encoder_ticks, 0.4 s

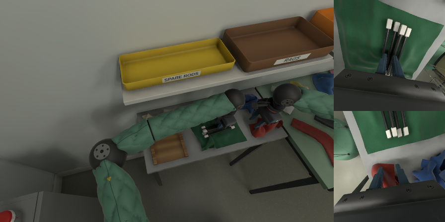R joints 90 60 -86 118 96 -87 -35, 678 -267 58, 0 14 -99, 100 4 0, 35. L joints 90 19 -88 101 89 -92 -3, 715 -102 36, 0 1 -100, -100 -10 0, 16. Torso joints 447. Base. Camera 417 211 748, 52 -9 -85, -21 -98 -3
3071,2735,1070,3389,3138,1063,1653,35,3068,2268,1047,3193,3065,999,2012,16,447,0,0,2048

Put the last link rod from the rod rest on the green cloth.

3068,2735,1069,3389,3134,1066,1653,35,3076,2273,1051,3196,3074,994,2010,16,451,0,0,2048
